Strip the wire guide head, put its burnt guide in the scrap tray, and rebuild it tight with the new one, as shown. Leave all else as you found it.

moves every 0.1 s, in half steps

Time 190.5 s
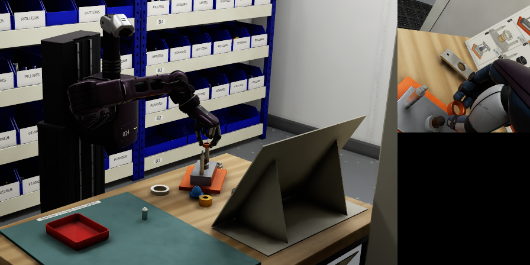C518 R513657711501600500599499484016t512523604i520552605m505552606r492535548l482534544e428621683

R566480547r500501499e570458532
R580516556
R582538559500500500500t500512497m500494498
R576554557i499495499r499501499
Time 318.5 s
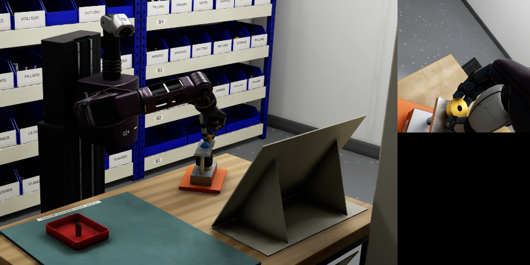C518 R513658722500600500548500588019t513521605i520553605m505552606r492536547l482535543e442629683

R497500501500512500500t501518495i498491497m500491496
R497500501500528500500
R497500501500558500500
R497500501500584500500t503517495m499490496e453476497
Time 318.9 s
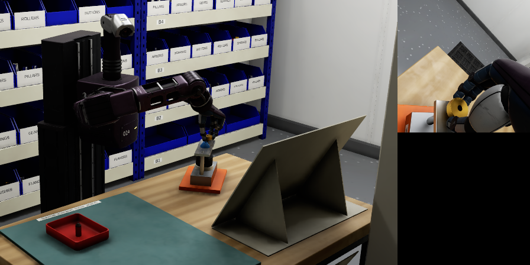C518 R513658722500600500572500569019t512521605i520553605m506552606r492536547l482535543e438628682

R497500501500596500500
R497500503500598500500
R497500503500600500500
R499500504501602498500e504448525
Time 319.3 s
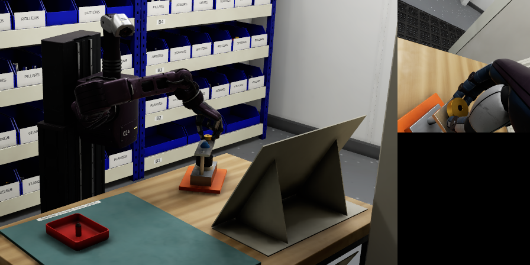C518 R513658722500600500600500507019t512522604i520553605m505553606r492536547l482535543e432621684

R499500504501600498500
R498500506500602500500e532426549
R498500506500602500500e540404577
R498500506497600501500e544396597
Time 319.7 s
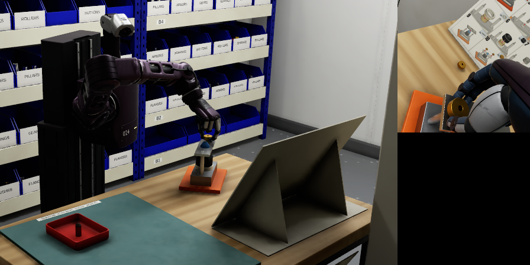C518 R513658722500600501580500439019t512522604i520553605m505553606r492536547l482535543e438606694

R498500506497600501500e550406609
R499500504498600499500e554422617
R499500504498602499500e556442618
R499500504500596500500e556460609
